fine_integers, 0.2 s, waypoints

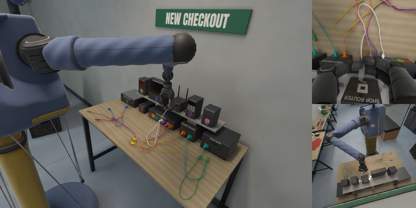R 740 -419 206, 5 -8 -100, 6 100 -8, 0, tips 0 -14 159, 15 5 160, -15 13 160. Base. Camera -145 -1050 787, 68 58 -45, 67 -74 6
73976,-41901,20619,935,30838,-1219,0,0,-1356,15857,1517,473,15997,-1517,1293,16042,0,0,0

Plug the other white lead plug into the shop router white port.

74547,-41837,20672,254,30672,-1666,0,0,-1056,15757,1517,273,15897,-1517,991,15942,1,0,-4
